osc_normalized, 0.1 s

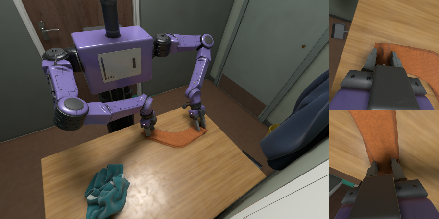R 315 67 841, 14 11 -98, 65 -76 0, 42. L 423 352 844, 57 6 -82, 12 -99 0, 42. Base. Camera 811 -199 1597, -58 40 -71, 50 86 8

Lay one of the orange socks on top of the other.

[0.001, -0.005, 0.093, 0.000, 0.000, 0.000, 0.10, -0.005, -0.006, 0.099, 0.000, 0.000, 0.000, 0.11, 0.000, 0.000, 0.000]
